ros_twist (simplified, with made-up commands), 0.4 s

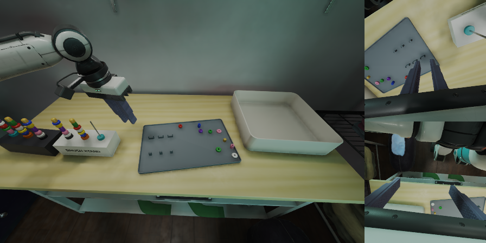R 201 -280 355, 0 0 -100, 0 100 0, 128. L 482 240 175, 15 -13 -98, 21 97 -10, 25. Base. Camera 151 9 504, 71 8 -70, 11 -99 0

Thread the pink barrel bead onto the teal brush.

right_twist: {linear: {x: 0.000, y: 0.000, z: 0.000}, angular: {x: 0.00, y: 0.00, z: 0.00}}
right_gripper: {position: 0.128}
left_twist: {linear: {x: 0.021, y: -0.229, z: -0.067}, angular: {x: -0.11, y: -0.20, z: -0.56}}
left_gripper: {position: 0.025}
cmd_vel: {linear: {x: 0.000, y: 0.000}, angular: {z: 0.000}}
